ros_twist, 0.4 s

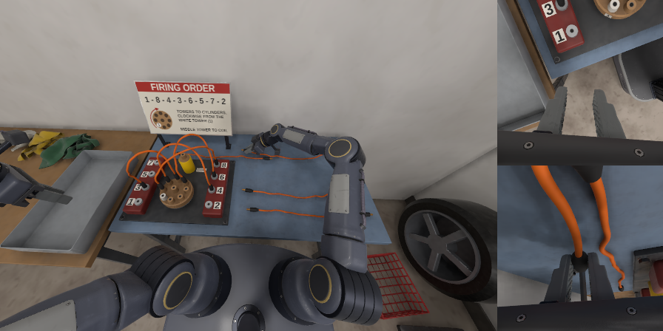R 658 40 32, 17 67 -73, -97 24 0, 16. L 218 499 312, 18 -9 -98, -43 -90 0, 28. Base. Head 3 53. Camera 47 5 700, 60 3 -80, 5 -100 0

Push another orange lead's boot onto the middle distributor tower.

right_twist: {linear: {x: -0.043, y: -0.037, z: 0.119}, angular: {x: -0.88, y: 0.13, z: 0.34}}
right_gripper: {position: 0.000}
left_twist: {linear: {x: 0.000, y: 0.000, z: 0.000}, angular: {x: 0.00, y: 0.00, z: 0.00}}
left_gripper: {position: 0.028}
cmd_vel: {linear: {x: 0.000, y: 0.000}, angular: {z: 0.000}}
head: {pan: 0.00, tilt: 0.00}
